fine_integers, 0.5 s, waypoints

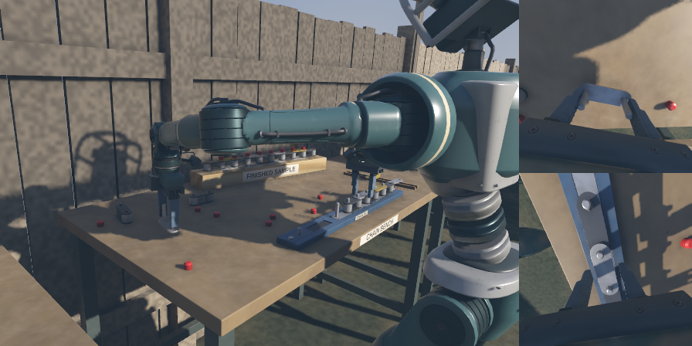R 368 -145 62, -1 -1 -100, 98 17 -1, 44. L 497 476 68, 0 0 -100, -100 10 0, 72. Base. Camera -334 850 417, 76 -60 -25, -62 -79 3
36773,-14513,6230,-20161,-24002,201,4401,49735,47577,6778,-21105,23233,-23,7227,0,0,0

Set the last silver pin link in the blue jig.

38552,-14183,7856,-21371,-22901,69,4001,44029,35268,8594,-27113,15860,20,6233,5,-24,0
